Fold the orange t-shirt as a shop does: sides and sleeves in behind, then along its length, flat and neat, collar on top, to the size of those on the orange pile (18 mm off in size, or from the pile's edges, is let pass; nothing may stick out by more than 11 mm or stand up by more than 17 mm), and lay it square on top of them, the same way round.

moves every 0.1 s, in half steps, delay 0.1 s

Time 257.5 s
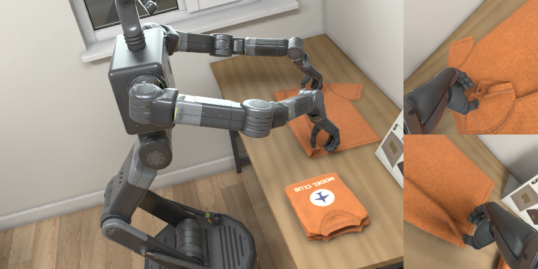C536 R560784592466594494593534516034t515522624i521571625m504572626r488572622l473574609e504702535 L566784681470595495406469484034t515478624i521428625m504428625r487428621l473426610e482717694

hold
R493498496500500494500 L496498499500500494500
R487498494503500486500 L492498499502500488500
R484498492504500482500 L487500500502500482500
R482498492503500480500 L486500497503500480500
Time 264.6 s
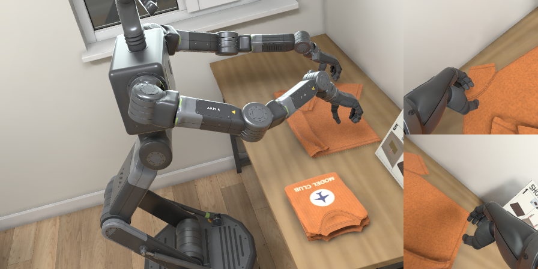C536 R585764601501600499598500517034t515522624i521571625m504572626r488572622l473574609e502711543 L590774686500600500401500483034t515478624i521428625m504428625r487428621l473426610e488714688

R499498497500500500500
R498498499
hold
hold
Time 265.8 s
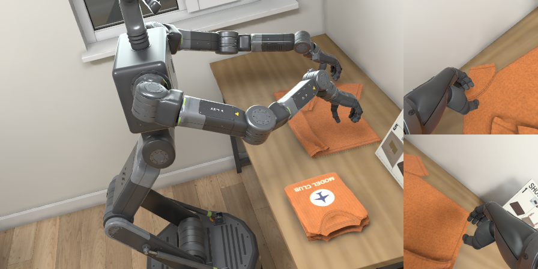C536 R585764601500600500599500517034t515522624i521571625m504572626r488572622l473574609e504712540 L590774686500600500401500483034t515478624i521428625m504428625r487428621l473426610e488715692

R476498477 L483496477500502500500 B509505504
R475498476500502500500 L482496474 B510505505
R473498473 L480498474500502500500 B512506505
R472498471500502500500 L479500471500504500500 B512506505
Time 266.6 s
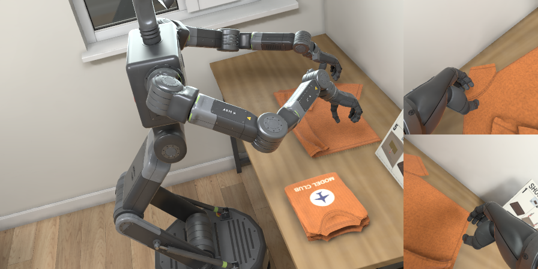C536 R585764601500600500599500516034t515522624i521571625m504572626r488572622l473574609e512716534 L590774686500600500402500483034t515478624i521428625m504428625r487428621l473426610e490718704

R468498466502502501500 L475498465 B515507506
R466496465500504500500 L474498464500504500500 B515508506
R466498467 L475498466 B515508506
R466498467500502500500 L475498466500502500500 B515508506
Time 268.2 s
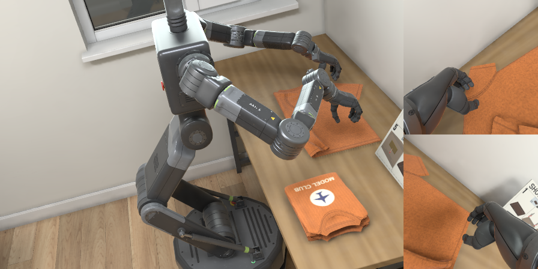C536 R585764601500600500599500517034t515522624i521571625m504572626r488572622l473574609e526718525 L589774686500600500401500483034t515478624i520428625m504428625r487428621l473426610e497725724

R484500486 L489498486 B506503502
R486498487500502500500 L489498486 B505502502
R488496488 L490496489 B504502502
R493496492 L493498492 B503502502
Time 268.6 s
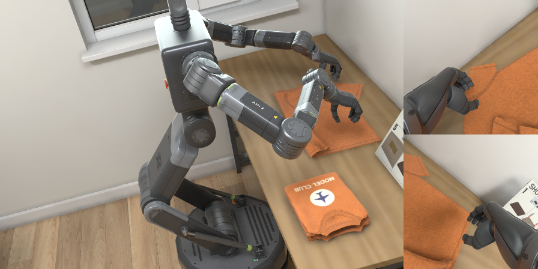C536 R585764601501600500599499517034t515522624i521571625m504572626r488572622l473574609e528717524 L590774686500600500401500483034t515478624i521428625m504428625r487428621l473426610e499726726

R495498496
hold
L498498499500502500500
hold
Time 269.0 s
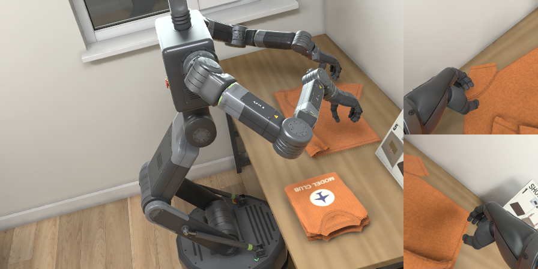C536 R585764601500600500599500517034t515522624i521571625m504572626r488572622l473574609e528717524 L589774687500600500402500483034t515478624i520428625m504428625r487428621l473426610e499726727

hold
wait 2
E495502
E476509
E451518
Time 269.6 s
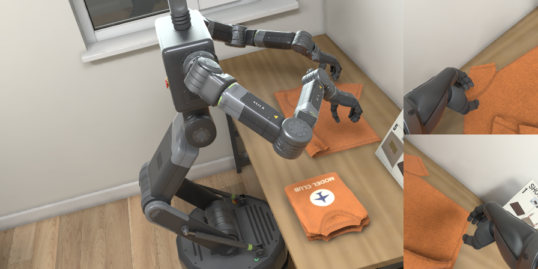C536 R585764601500600500599500517034t515522624i521571625m504572626r488572622l473574609e528717524 L589774686500600500401500483034t515478624i521428625m504428625r487428621l473426610e499726727

E435523
E440521
hold
hold
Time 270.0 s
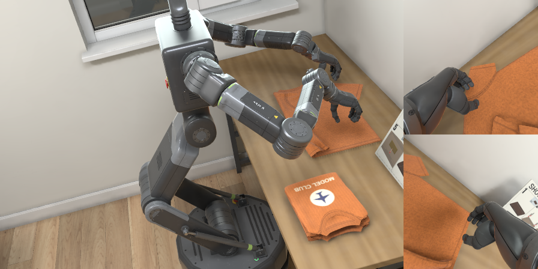C536 R585764601500600500599500517034t515522624i521571625m504572626r488572622l473574609e528717524 L589774686500600500401500483034t515478624i521428625m504428625r487428621l473426610e499726727

hold
hold
hold
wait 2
R508500499t500498500i500502500m500501500r500502500l500502500 L510498502t500502500i501499500m500498500r500498500l500498500
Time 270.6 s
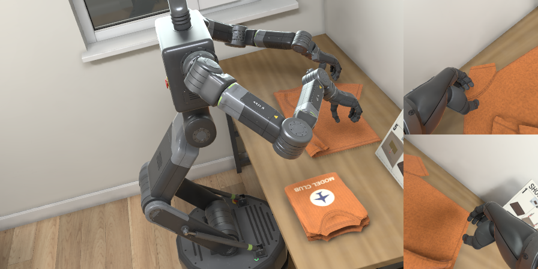C536 R585764601500600500599500517034t515522624i521571625m504572626r488572622l473574609e528717524 L589774686500600500401500483034t515478624i520428625m504428625r487428621l473426610e499726727

R521504497 L522498501
R531508497 L536498504i500499500
R537510498500500498500m500501500 L542500505
R541514496 L548500503500500498500
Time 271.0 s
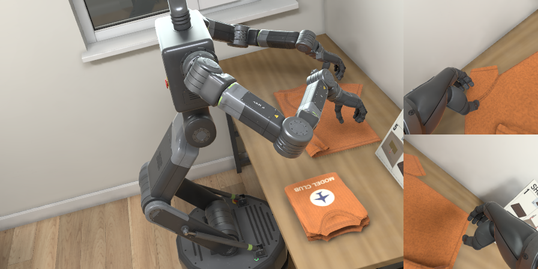C536 R589765601500600500599500517037t515520624i521573625m504573626r488573622l473576609e529717525 L595774687500600500401500483038t515479624i521427625m504426625r487426621l473424610e501725724

R545518497 L550504504
R545524497 L550504504
R543530497500500498500 L550508504
R539534496 L546508503
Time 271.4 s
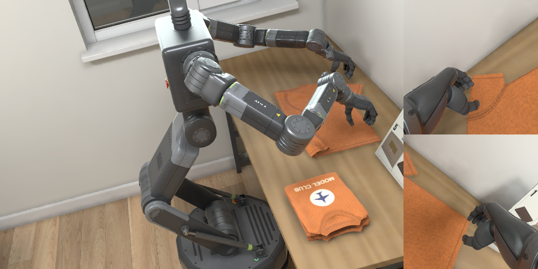C536 R599770600501600500599499517038t515520624i521573625m504573626r488574622l473576609e531718529 L605776688500600500401500484038t515480624i521427625m504426625r487426621l473424610e508724718

R533536499 L540512502
R527536498 L534514503
R520536499 L530518503
R516536499 L524524502
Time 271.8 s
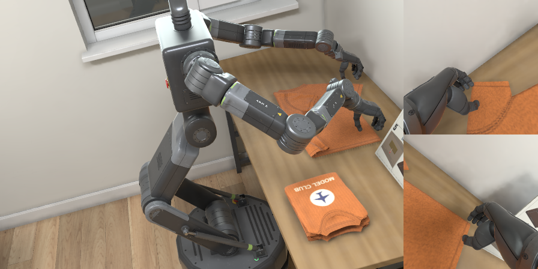C536 R605778600501600500599499517038t515520624i521573625m504573626r488574622l473576609e532720533 L613779689500600500401500484038t515480624i521427625m504426625r487426621l473424610e514722711

R512536500e503508517 L518528501
R508532499 L510530502
R506524501 L506524501
L502514500
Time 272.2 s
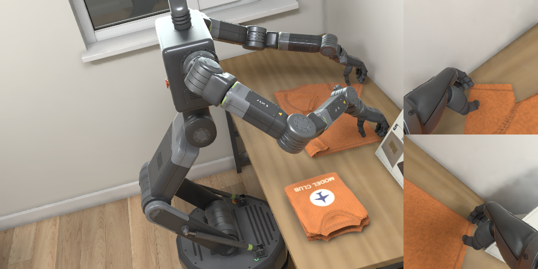C536 R608785600501600500599499517038t515520624i521573625m504573626r488574622l473576609e532722536 L617785689500600500401500484038t515480624i521427625m504426625r487426621l473424610e517721705

R500502500
hold
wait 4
R499498504
L500498502
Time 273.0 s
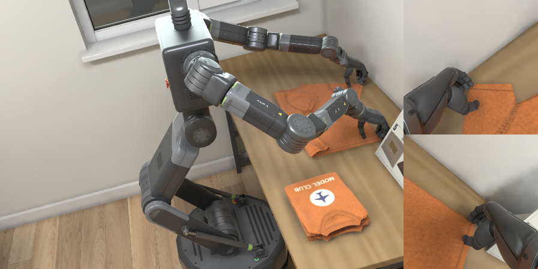C536 R608786600502600500599498517038t515520624i521573625m504573626r488574622l473576609e532723537 L617786689500600500401500483038t515480624i521427625m504426625r487426621l473424610e518721703

hold
hold
hold
L496498499
R494504499 L496504499
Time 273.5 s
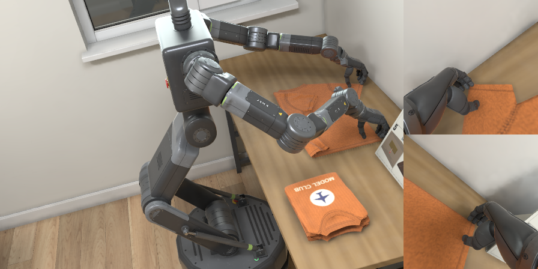C536 R609786600502600500599498517038t515520624i521573625m504573626r488574622l473576609e532723537 L618786689500600500401501483038t515480624i521427625m504426625r487426621l473424610e518721702

R490510498502500500500 L496512501
R492512499 L498512500
R496508499 L498508500
R498506500 L498504500
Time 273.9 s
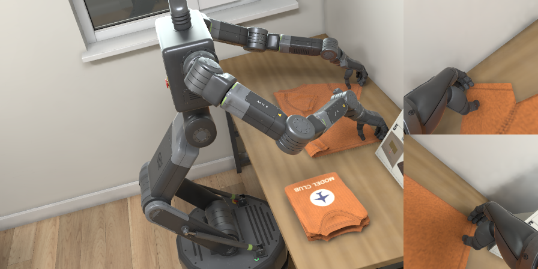C536 R608788600501600501599498517038t515520624i521573625m504573626r488574622l473576609e531724537 L618788689501600500401501483038t515480624i521427625m504426625r487426621l473424610e518722702

R498506500
hold
L498504500500500500500
Li501499500
hold
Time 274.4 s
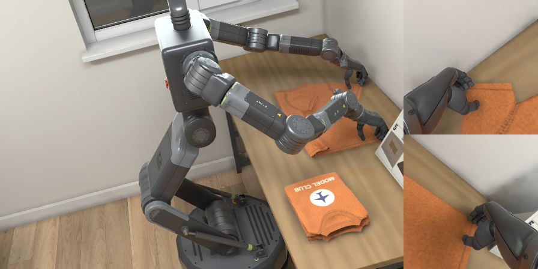C536 R608788600501600501599499517038t515520624i521573625m504573625r488574622l473576609e531724537 L618788689501600500401501484038t515480624i521427625m504426625r487426621l473424610e518722701

hold
R494506499t500505500i500496500m500495500r500494500l500496500 L494504499t500495500i500504500m500504500r500504500l500503500
R490504498 L490504498
R486504498i500496500m500494500r500494500l500496500 L488504500t500495500i500505500m500504500r500504500l500504500
R486504498t501504500i500496500m500494500r500494500l500496500 L488506500t500495500i500505500m500504500r500504500l500504500
R488504496t501504500i500496500m500494500r500494500l500495500 L488506500t501495500m500504500r500504500l500504500
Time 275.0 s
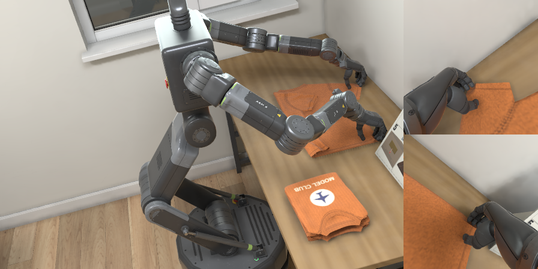C536 R607788600501600501599499517030t514524624i521569625m504568626r488568622l473572609e531724537 L617788689501600500401501484031t514476624i521431625m504430625r487430621l473427610e517722702

R488504498i500496500m500494499r500494500l500495500 L486504500i500505500m500504500r500504500l500505500
R488506498t500502501i500496501m500494500r500494500l500494500 L486504500t501495500i500505500m500504500r500504500l500505500
R488504498t500502501i500496500m500495500r500494500l500494500 L488506500t500496500i500505500m500504500r500504500l500505500
R488504498t500502501i500495500m500495500r500494500l500494500 L488506500t500496500i500505500m500504500r500504500l500506500
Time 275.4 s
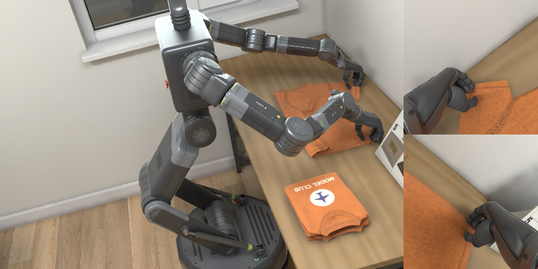C536 R605788599501600501599498517018t515530624i521564626m504561625r488560622l472566610e530725535 L615788688501600500401501484020t515470624i521436625m504435625r487435621l473433610e516724704

R488506498t500503501i500494500m500495500r500494499l500494500 L486506500t500496500i500505500m500504500r500504500l500506500
R490506498t500503500i500495500m500495500r500494499l500494500 Lt500496500i500505500m500505500r500504500l500506500
R492506499t500503500i500494500m500495500r500495500l500494500 Lt500496500i500505500m500505500r500504500l500506500
Rt500504500i500494499m500494499r500496500l500494500 Lt500496500i500506500m500505500r500504500l500506500
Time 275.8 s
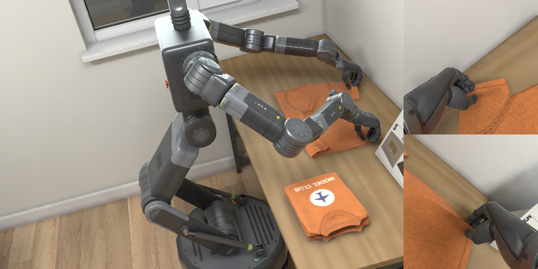C536 R604788599502600501599498517006t515536624i521558626m504555626r488552621l472558610e529725534 L614788688502600500401502484009t515465624i521441626m504440625r487440621l473441610e514724706

Ri500494500m500494500r500496500l500494500 Lt500496500i500506500m500505500r500505500l500506499
Rt500505500i500494499m500494499l501495499 L494506501t500495500i500506499m500505500r500505500l500506499
Rt500500499i500493498m500495499 Lt500494500i500507499m500505500r500505500l500505500
R494506499t501510497i499493498m501496498 Lt500493500i500503500m500506500r500505500
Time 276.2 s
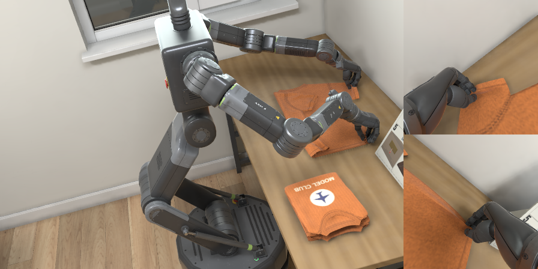C536 R604788599502600501599498517000t515537625i522553626m503551626r488547622l472550609e529725534 L613788688502600500401502484001t515462625i522447626m504446625r487446621l472448609e514724706

Rt502524491i498487495m501492496 Lt500496499i499502499m501506499r500505500
Rt504536483i497481491m501489494 Lt501488496i499508497m501504498r500504500
Rt505538480i498479489m501488493 Lt503473489i498515494m501507496
Rm503489494 Lt505460481i497521490m501510494
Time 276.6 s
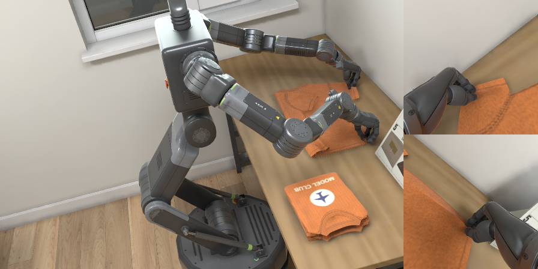C536 R603788599502600501599498517000t515538625i522551626m502549626r488547622l473549609e529725534 L613788688501600500401501484000t515463626i521448626m504449626r487452622l472451609e514724706

Lt505457478i497522489m501511494
hold
hold
Rt505536481 L498504502
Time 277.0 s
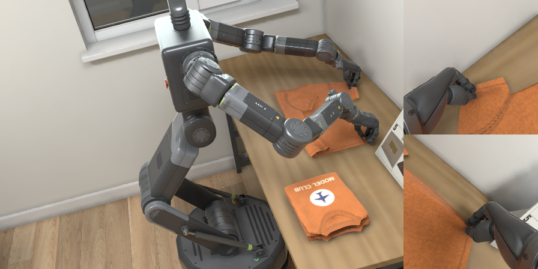C536 R603788600502600501599498517000t515539624i521552626m505549626r488547622l473549609e529725534 L613788688501600500401501484000t515460625i522447626m505449626r487453622l472451609e514724706

R498504498 L496498501
R496502497 L494492501
R496500497 L492484501500500498500
R494498497498502500500 L490474500
R494494497498502498500 L486470500501500496500
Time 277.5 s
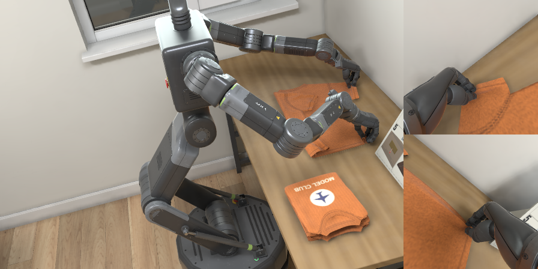C536 R603788599501600501599498517000t515540624i521553626m505549626r488547622l473549609e529725534 L612786688502600500401502484000t515460625i522447626m505449626r487453622l472451609e513725707

R494492497499500496500 L484468498
R494490499 L482466497501500496500
R494492499501500496500 L480462497501500496500
R494490501501500494500 L476462496501500494500
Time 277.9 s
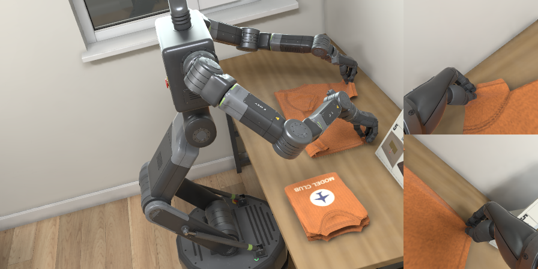C536 R602787599503600500599497516000t515540624i521553626m505549626r488547622l473549609e528725533 L610780688504600501401504484000t515460625i522447626m505449626r487453622l472451609e510725712

R492490501501500492500 L470462495501500494500
R492488499502500490500 L463460492501500492500
R490488498502500488500 L457458493502500490500
R488490498502500488500 L451458492502500488500
